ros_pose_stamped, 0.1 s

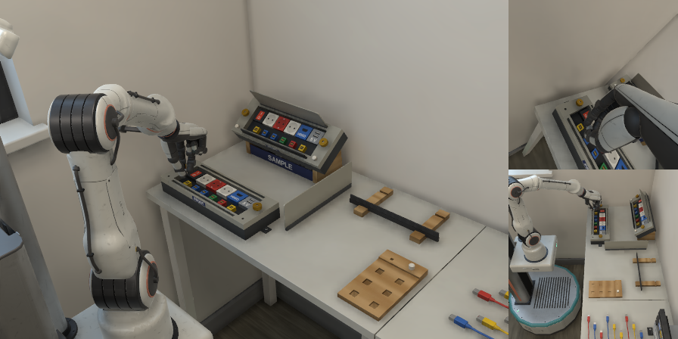R 472 337 113, 6 2 -100, 87 49 6, 2, tips 22 53 176, 34 78 178, 8 75 178, -14 61 80, -31 59 73. Base. Camera -303 -835 929, 57 64 -52, 71 -70 -8
pose: {position: {x: 0.4719, y: 0.3366, z: 0.1128}, orientation: {x: 0.506, y: 0.862, z: 0.025, w: 0.021}}
gripper: {position: 0.0023}
thumb: {thumb_x: 0.0216, thumb_y: 0.0526, thumb_z: 0.1762}
index: {index_x: 0.0341, index_y: 0.0778, index_z: 0.1780}
middle: {middle_x: 0.0084, middle_y: 0.0747, middle_z: 0.1775}
ring: {ring_x: -0.0142, ring_y: 0.0607, ring_z: 0.0804}
little: {little_x: -0.0312, little_y: 0.0591, little_z: 0.0731}
base: {forward: 0.0000, left: 0.0000, turn_left: 0.000}

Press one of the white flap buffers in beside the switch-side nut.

pose: {position: {x: 0.4689, y: 0.3884, z: 0.1103}, orientation: {x: 0.506, y: 0.862, z: 0.030, w: 0.018}}
gripper: {position: 0.0000}
thumb: {thumb_x: 0.0220, thumb_y: 0.0583, thumb_z: 0.1747}
index: {index_x: 0.0330, index_y: 0.0734, index_z: 0.1764}
middle: {middle_x: 0.0083, middle_y: 0.0730, middle_z: 0.1767}
ring: {ring_x: -0.0145, ring_y: 0.0604, ring_z: 0.0807}
little: {little_x: -0.0307, little_y: 0.0590, little_z: 0.0731}
base: {forward: 0.0000, left: 0.0001, turn_left: 0.000}
